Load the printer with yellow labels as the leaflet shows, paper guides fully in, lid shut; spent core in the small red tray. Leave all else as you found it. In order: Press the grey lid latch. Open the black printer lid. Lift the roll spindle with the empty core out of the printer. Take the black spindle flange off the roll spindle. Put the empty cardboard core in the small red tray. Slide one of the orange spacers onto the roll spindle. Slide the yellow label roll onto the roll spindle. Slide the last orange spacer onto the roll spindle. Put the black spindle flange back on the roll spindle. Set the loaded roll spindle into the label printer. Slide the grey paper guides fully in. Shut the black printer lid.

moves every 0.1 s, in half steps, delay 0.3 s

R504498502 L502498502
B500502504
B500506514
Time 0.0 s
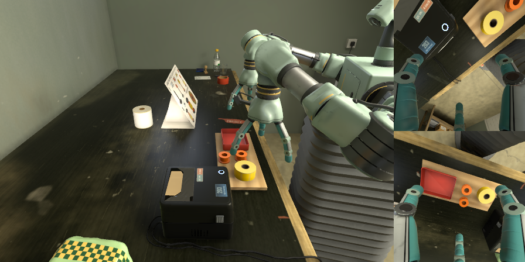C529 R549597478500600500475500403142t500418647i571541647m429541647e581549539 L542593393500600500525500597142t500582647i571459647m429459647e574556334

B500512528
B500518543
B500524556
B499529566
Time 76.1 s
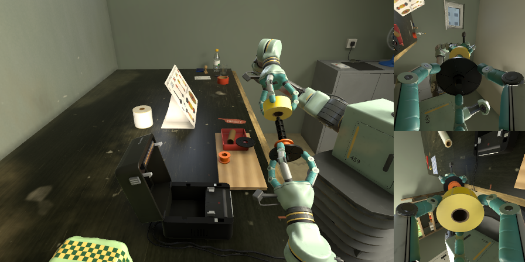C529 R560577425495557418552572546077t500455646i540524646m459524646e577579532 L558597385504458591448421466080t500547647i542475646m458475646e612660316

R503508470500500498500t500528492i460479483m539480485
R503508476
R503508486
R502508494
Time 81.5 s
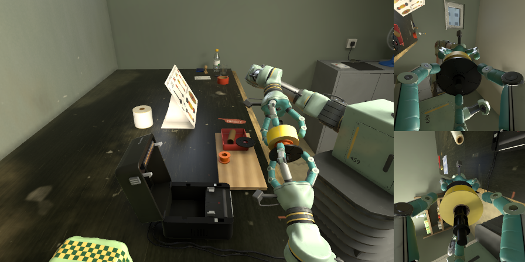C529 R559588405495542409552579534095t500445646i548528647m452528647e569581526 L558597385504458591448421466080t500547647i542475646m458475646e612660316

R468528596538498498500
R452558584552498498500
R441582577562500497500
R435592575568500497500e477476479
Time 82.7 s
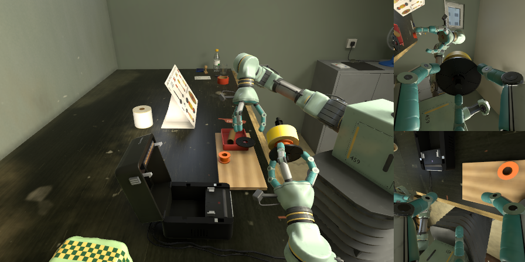C529 R541610448498588453553541574095t500445647i548528647m452528647e576583532 L558597385504458591448421466080t500546647i542475646m459474646e612660316

R452586552550500500500
R471550531532500501500
hold
hold
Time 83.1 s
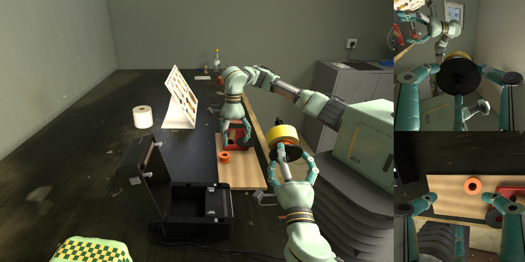C529 R530628460500599486553512584095t500445647i548528647m452528647e569582526 L558597385504458591448421466080t500546647i542475646m459474646e612660316

hold
hold
hold
hold
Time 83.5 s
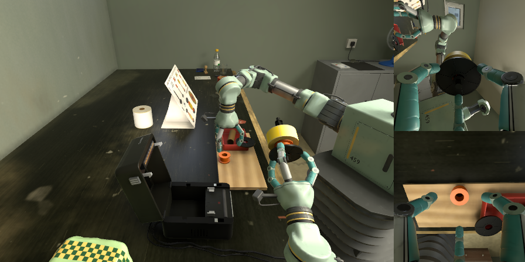C529 R526635465500600500553500584095t500445647i548528647m452528647e566581523 L558597385505458591448421466080t500546647i542475646m459474646e612660316

R502520498t500503500i496498500m503498500e496502496
R500544498t500511500i490494500m510494500
R500562500500502500500i490494500m510494500
R500568500t500510500i490494500m510494500
R500560500t500503499i495497499m505497499
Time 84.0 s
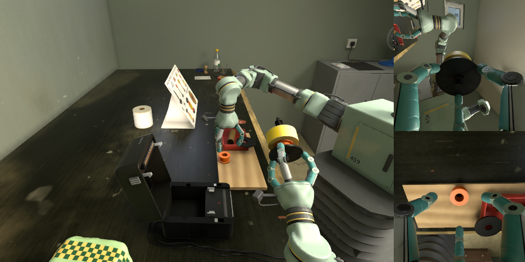C529 R526635465500600500553500585093t500445647i547527647m453528647e566581523 L558597385504458591448421466080t500546647i542475646m459474646e612660316

R502552498t500514497i483490496m517490496
R502544498t500504499i496498499m504497499
R502538498t500513497i485491496m515491496
R502528500t500496501i507504502m493504502
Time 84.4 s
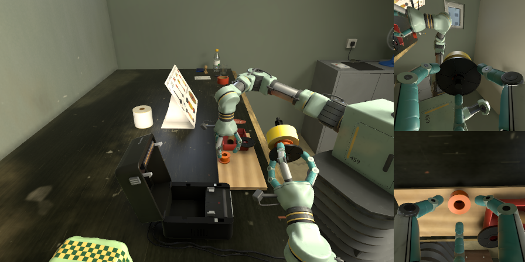C529 R526645465500600500554500584068t500457647i535521646m464521647e566585523 L558597385504458591448421466080t500546647i542475646m459474646e612660316

Rt500495502 Lt501473493i459520484m539522485
Rt500493502
hold
R504496498m499501500
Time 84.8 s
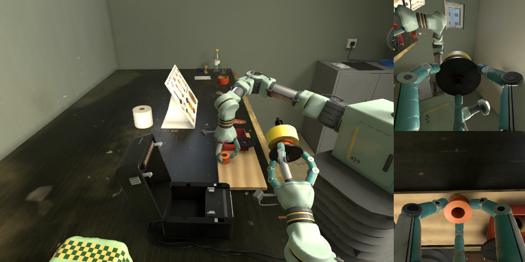C529 R526652465500600500554500584046t500467645i525515644m474515645e565588523 L558597385504458591448421466080t500546647i542475646m459474646e612660316

hold
hold
hold
hold
hold
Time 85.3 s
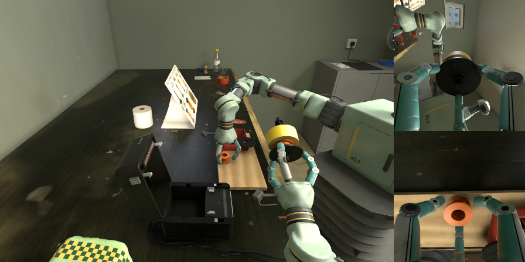C529 R526653465500600500554500584064t500460647i534520647m465520647e565588523 L558597385504458591448421466080t500546647i542474646m458475646e612660316

R500496500
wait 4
R504494498t500505500i496498500m504497500
hold
Rt500505500i496498500m504497500
Rt500505500i496498500m505498500
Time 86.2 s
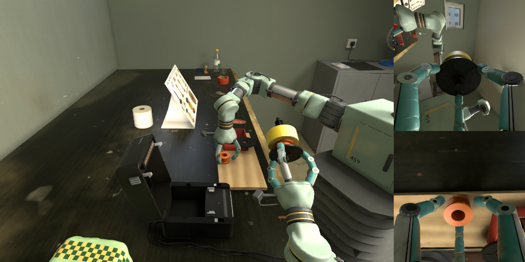C529 R526653465500600500554500584063t500460647i534520647m466520647e565588523 L558597385504458591448421466080t500546647i542474646m458475646e612660316

R502496500t500505500i496498500m505498500
Rt500505500i496497500m505498500
Rt500505500i496497500m504497500
Rt500505500i496498500m504497500
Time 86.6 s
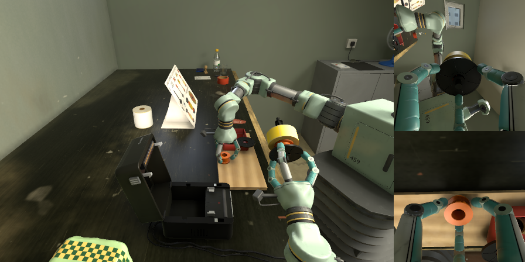C529 R526652465500600500554500584050t500467647i529517647m471517647e565588523 L558597385504458591448421466080t500546647i542474646m458475646e612660316

Rt500505500i496498500m504497500
Rt500505500i496498500m505497500
Rt500505500i496498500m505497500
Rt500501500i499499500m501500500
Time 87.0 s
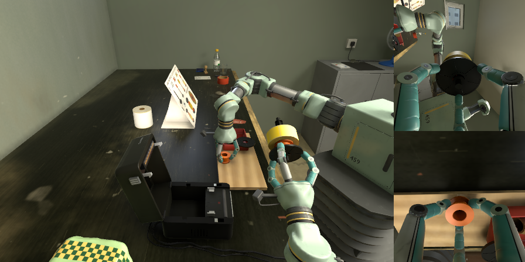C529 R526652465500600500554500584039t500474647i524514646m476514647e565588523 L558597385504458591448421466080t500546647i542474646m458475646e612660316

Rt500510495i487492494m514492493 Lt501473493i460521484m539520485
R502492498t500521489i474485485m526485484
R502470498t500527484i466481476m534480475
R506444498498500502500t500520490i472485483m528484482
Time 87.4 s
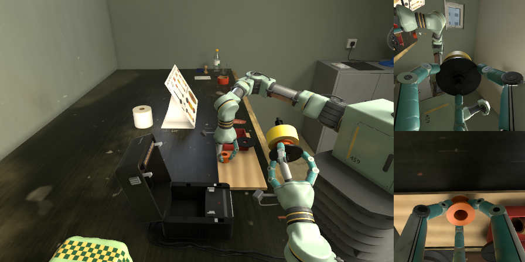C529 R526652465500600500554500584034t500477647i522513647m478513647e565588523 L558597385504458591448421466080t500546647i542474646m458475646e612660316

R514416489490500502500t500516493i476486486m525485486
R527396483482500501500
R543380470470500501500
R556370459458500502500
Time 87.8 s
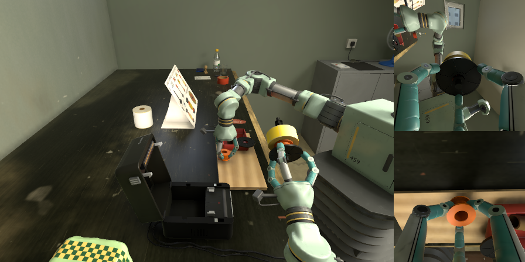C529 R526648465500600500554500584029t500480645i520512646m480512646e565587523 L558597385504458591448421466080t500546647i542475646m458474646e612660316

R566364453450500502500t500519491i472485483m528484482
R572362449446500502500t500522489i469484480m531483479
R574360447444498503500t500524487i467482477m533481476
R576362445444498501500e535496528
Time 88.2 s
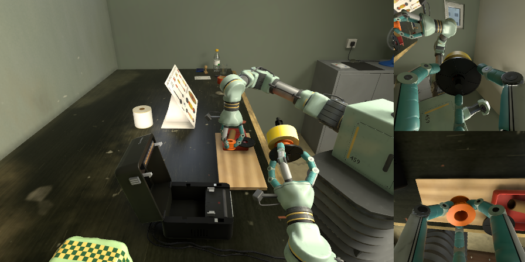C529 R531631460499599484554514583029t500480645i521512646m480512646e569584526 L558597385505458591448421466080t500546647i542475646m458474646e612660316

R576364445442498501500
R577364442442500501500
R577366442440500503500
R579368440440500503500
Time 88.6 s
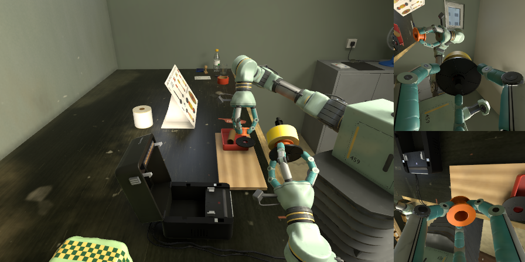C529 R542611451497590457553537576028t500480645i520512646m480512646e576584532 L558597385504458591448421466080t500546647i542475646m458474646e612660316

R575378439444500503500
R567392437448500500500
R551420434460500500500
R535448430472498499500
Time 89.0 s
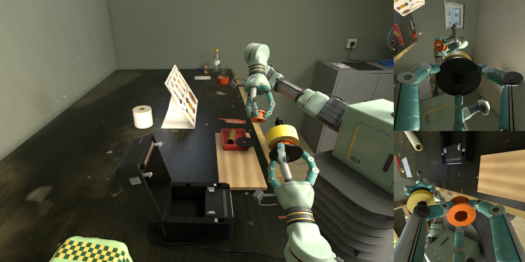C529 R552591442496574432553559561028t500481645i520512646m480512646e580584535 L558597385505458591448421466080t500546647i542475646m458474646e612660316

R521476427484498501500t500523488i466482476m534481475e477476477
R511492429t500521489i469483479m531482478
R506500446t500515494i475487486m525486485
R505500468498500500500i475487485
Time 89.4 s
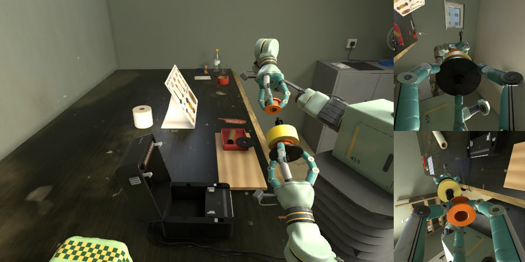C529 R560579432495558419552570548028t500481645i520512646m480512646e580583535 L558597385505458591448421466080t500546647i542475646m458474646e612660316

hold
Rt500516493
hold
hold
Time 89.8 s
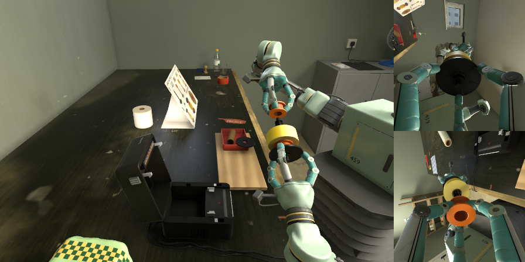C529 R560578424496557418552572547029t500480645i520512646m480512646e577579532 L558597385504458591448421466080t500546647i542475646m458474646e612660316

hold
R499504486502498498500
R499508474506496498500
R498512464508496496500
R498514462508496496500
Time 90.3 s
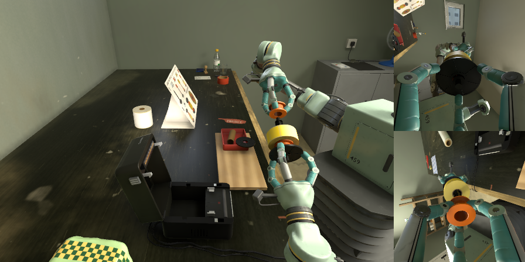C529 R560579423496556417552572546029t500480645i520512646m480512646e577579532 L558597385505458591448421466080t500546647i542475646m458474646e612660316

R500512466
R501508474
R503506484
R504506492t500515493i474488485m526487484
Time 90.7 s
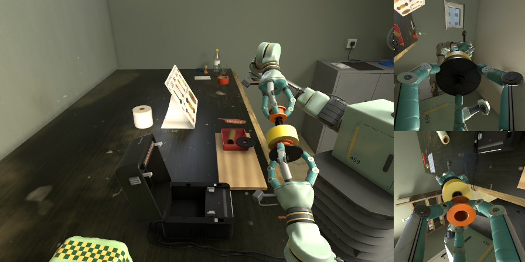C529 R559581419499559419553569550029t500480645i520512646m480512646e574577528 L558597385504458591448421466080t500546647i542475646m458474646e612660316

R504506498
R504506500496500500500
R504506502490500500500
R504504502482500503500
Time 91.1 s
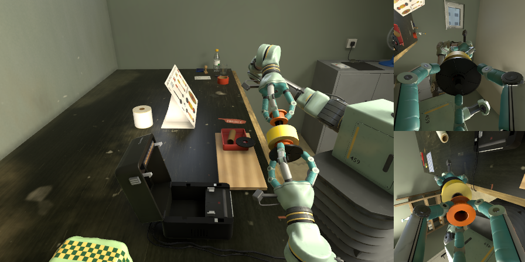C529 R559582416499560420553568550029t500480645i520513646m480512646e572576526 L558597385504458591448421466080t500546647i542475646m458474646e612660316

R504504502478500503500
R504502502476500503500
R502500498480500501500
R502500496484500501500
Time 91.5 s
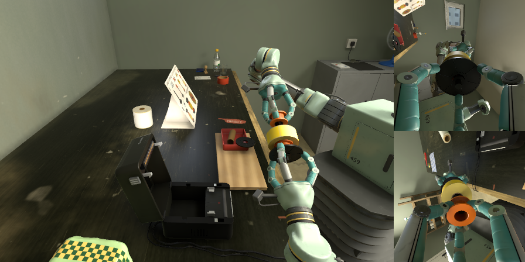C529 R559583417499555417553571547029t500480645i520513646m480512646e572579528 L558597385504458591448421467080t500546647i542475646m459474646e612660316

hold
hold
hold
hold
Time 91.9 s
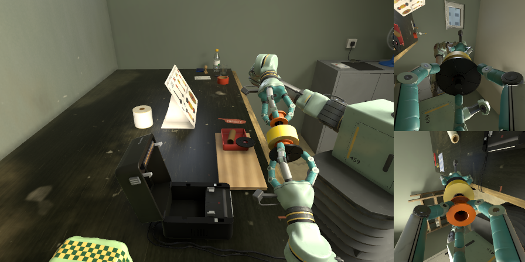C529 R559584416499546411552576539029t500480645i520513646m480512646e575583531 L558597385504458591448421467080t500546647i542475646m459474646e612660316

hold
hold
R504498498
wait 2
R503506478
R502514460
R502520448
R502518450
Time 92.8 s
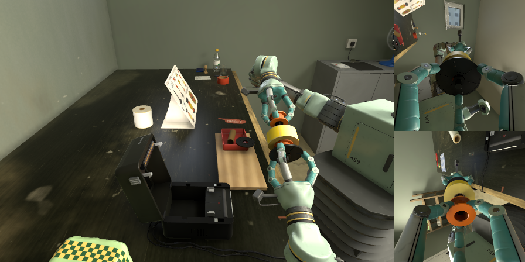C529 R559584416499545411552577538029t500480645i520513646m480512646e575584531 L558597385504458591448421466080t500546647i542475646m459474646e612660316

R502512466
R503504482
hold
hold
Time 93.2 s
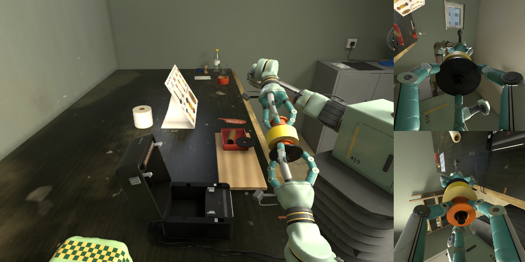C529 R559586410499545411552576538029t500480645i520513646m480512646e571583528 L558597385505458591448421466080t500546647i542475646m459474646e612660316

Rt500514494m527487484
hold
Rt500511496i479491490m521490489
Rt500504499i493497497m508496497
R504496500t500499500i501500500m499500500
Rt500498500i501501500m498501500
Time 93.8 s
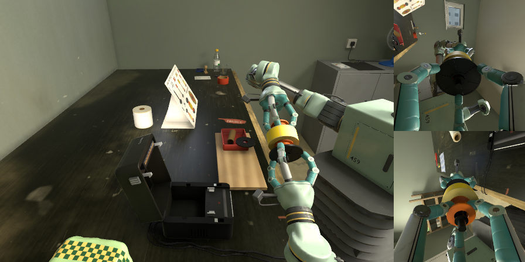C529 R559587408499545411552576538029t500480645i520513646m480512646e570582526 L558597385505458591448421466080t500546647i542475646m459474646e612660316

Rt500497500i502501500m498501500
Rt500496500i503502500m497502500
Rt500487500i511506500m490506500 Lt501473493i460520485m538521486
Rt500479501i517509500m484509500
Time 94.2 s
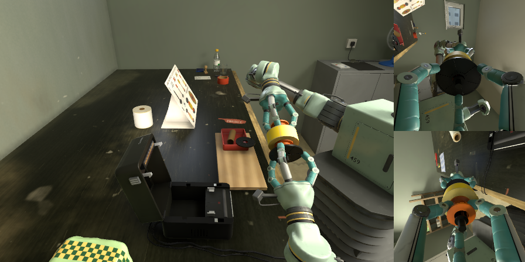C529 R559587408499545411552576538033t500478646i522514646m478513647e570582526 L558597385505458591448421466080t500546647i542475646m459474646e612660316

R504496506t500474501i522512500m479512500
R508484536496502502500t500478500i518510500m481510500
R511470572494504502500
R513464604494504504500
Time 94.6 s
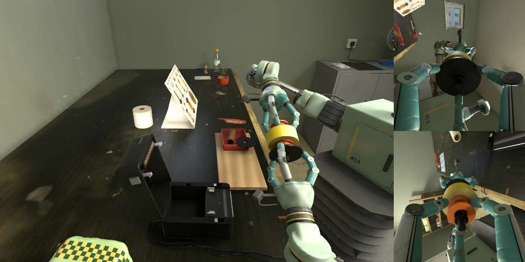C529 R559587408499545411552576538057t500464646i532519647m469519647e570582526 L558597385504458591448421466080t500546647i542474646m458474646e612660316

R511472618500504504500t500498500
R505500620516502501500
R497530614536500498500
R493556608552500498500
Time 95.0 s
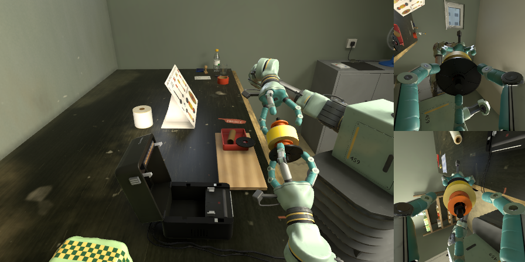C529 R560584416497543410552578536098t500443646i549529647m451528647e576585532 L558597385504458591448421466080t500546647i542474646m458474646e612660316

R489570607560498497500
R489578609564498497500
R487582611566498495500
R487588611566498495500
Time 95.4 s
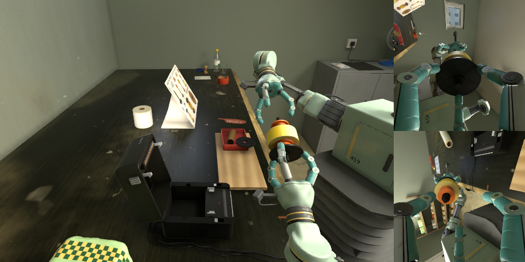C529 R560587434496554416552573544099t500442647i550529647m450528647e585590540 L558597385504458591448421466080t500546647i542474646m458474646e612660316

R487590611566500495500
R487594609566500497500
R487598609564500497500
R485602611564500499500
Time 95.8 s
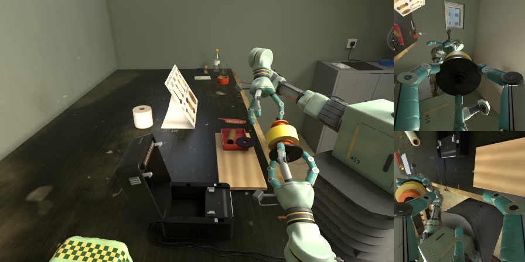C529 R558600451498578437552555565099t500442647i550529647m450528647e587591541 L558597385504458591448421466080t500546647i542474646m458474646e612660316

R485604611564500499500
R485606613564502499500
R487600607562502499500
R492576578546502500500
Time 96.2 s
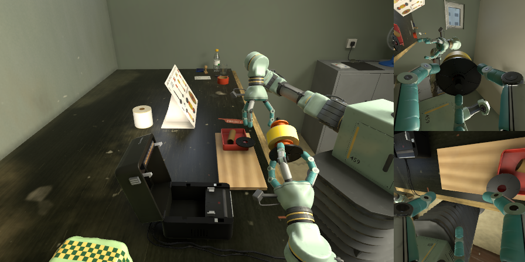C529 R555615468500593464553530579099t500442647i550529647m450528647e588593542 L558597385504458591448421466080t500546647i542474646m458474646e612660316

R496544546
R501518520514500501500
Lt501473493i460521485m539520487
hold
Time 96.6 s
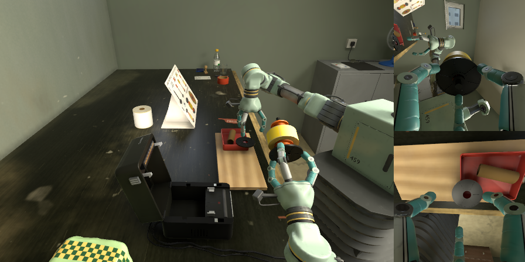C529 R553630485500600494554505584099t500442647i550529647m450528647e590596543 L558597385504458591448421466080t500546647i542474646m458474646e612660316

hold
R502496498
hold
R502496498
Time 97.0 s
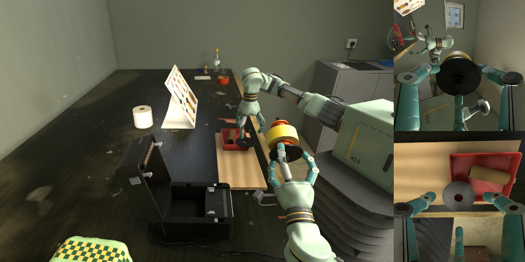C529 R553633488500600500554500584099t500442647i550529647m450528647e590596543 L558597385504458591448421466080t500546647i542474646m458474646e612660316

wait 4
R502496500
hold
hold
hold
R500524498
R500550496
R500566496
R502564496
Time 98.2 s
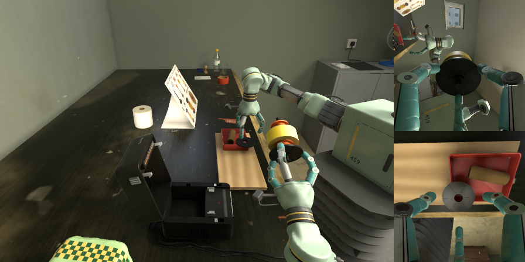C529 R553633488500600500554500584099t500442647i550529647m450528647e590596543 L558597385504458591448421466080t500546647i542474646m458474647e612660316

R502552498
R504540498
R504526498
hold
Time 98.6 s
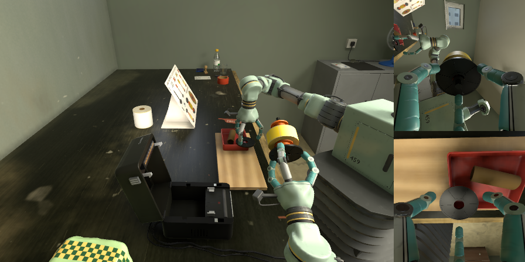C529 R552642488500600500554500584099t500442647i550529647m450528647e591598544 L558597385504458591448421466080t500546647i542474646m458474647e612660316

hold
hold
hold
hold
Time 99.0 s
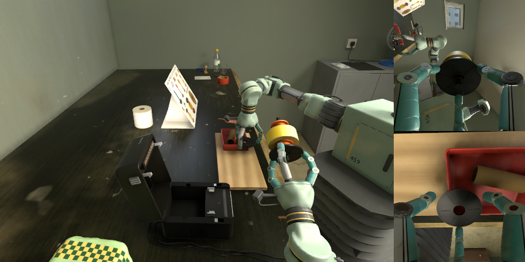C529 R552647487500600500554500584099t500442647i550529647m450528647e592599544 L558597385504458591448421466080t500546647i542474646m458474647e612660316

hold
R502496500t500506500i496497500m504498500
R502494500
R502496500i496498500m504498500
Ri496498500m504498500
Ri496498500m504498500
Rt500502500i496498500m504498500
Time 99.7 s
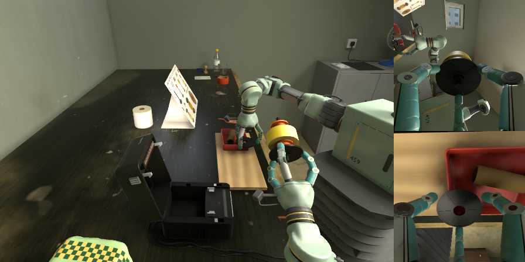C529 R552647487500600500554500584092t500447647i547527647m453527647e592599544 L558597385504458591448421466080t500546647i542474646m458474647e612660316

Rt500505500i499500500m500500499
Ri493496500m507496500
Rt500516498i478487496m522487496
Rt500527494i465479488m536479488
Rt500532492i461478485m539478485
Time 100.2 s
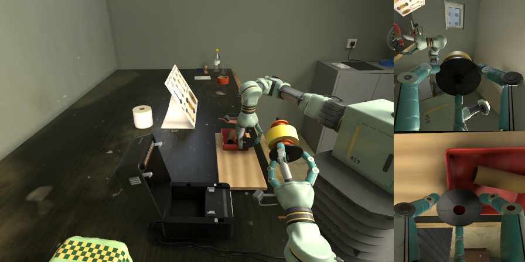C529 R552647488500600500554500584086t500449647i544526647m455526647e592599544 L558597385504458591448421466080t500546647i542474646m458474647e612660316

R504494498t500531492
R504472498m537478486
R504444496498500500500
R503418484492500500500
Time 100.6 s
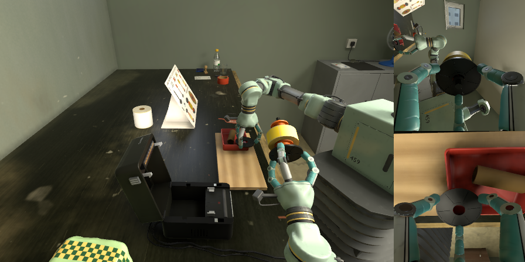C529 R552647488500600500554500584082t500451646i542524646m458524646e592599544 L558597385504458591448421466080t500546647i542474646m458474647e612660316

R507400468482500501500
R511390441470500501500
R516382421458500502500
R520378405450500502500
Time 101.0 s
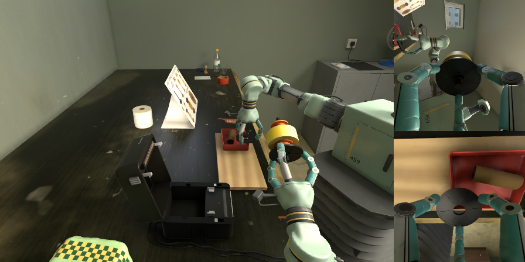C529 R553639487500600498554502584081t500451646i542524646m458525646e591598544 L558597385504458591448421466080t500546647i542474646m458474647e612660316

R521376399446500502500
R521376395442500503500
R521376395442500503500
R521378393440500503500
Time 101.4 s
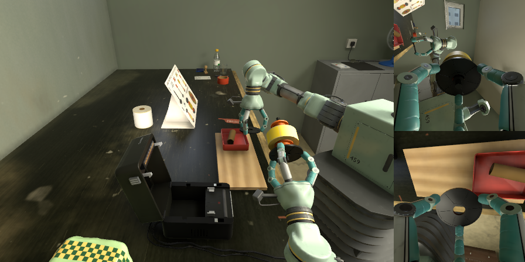C529 R554622475499598478554519582081t500451646i542524646m458525646e589595542 L558597385504458591448421466080t500546647i542474646m458474647e612660316

R521380391440500503500e481476485
R523382389438500503500
R523386387438500501500
R521394389442500501500
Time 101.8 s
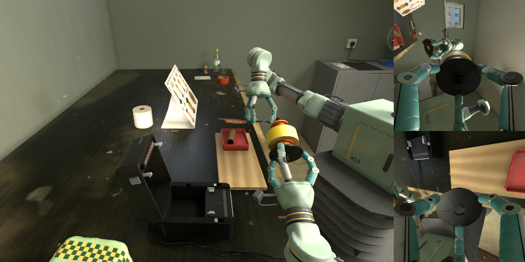C529 R557604458497587451553543573081t500451646i542524646m458525646e585591540 L558597385504458591448421466080t500546647i542474646m458474647e612660316

R519408391448500500500
R513430399458500502500i461480486
R510454405470500501500
R506478414
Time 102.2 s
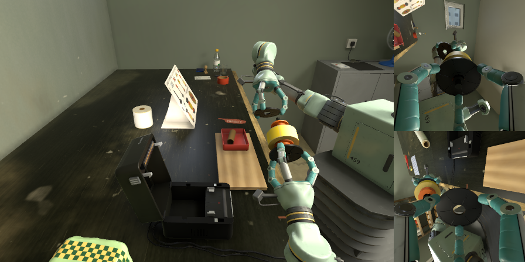C529 R559587441496568427553563557081t500451646i542524646m458525646e582588538 L558597385505458591448421466080t500546647i542474646m458474647e612660316

R504494422
R503500444
hold
R503500486
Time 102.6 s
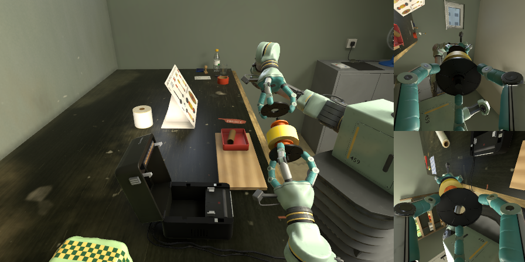C529 R560580427496557418552571546081t500451646i542525646m458524646e577585533 L558597385504458591448421466080t500546647i542474646m458474647e612660316

hold
hold
hold
hold
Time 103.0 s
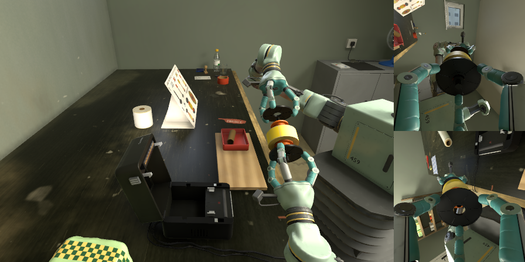C529 R560581421496556417552572546081t500451646i542525646m458524646e573584529 L558597385504458591448421466080t500546647i542474646m458474647e612660316

R501502486
R503508476498500502500
R503512468
R502514466
R503510470e485494485
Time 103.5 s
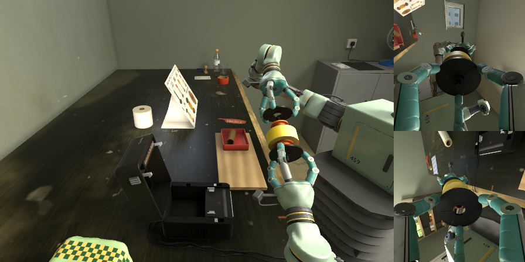C529 R560581421495556417552572545081t500451646i542525646m458524646e572584529 L558597385505458591448421466080t500546647i542474646m458474647e612660316

R503508476e490494490
R503506486
R504506494
R504506498498500500500
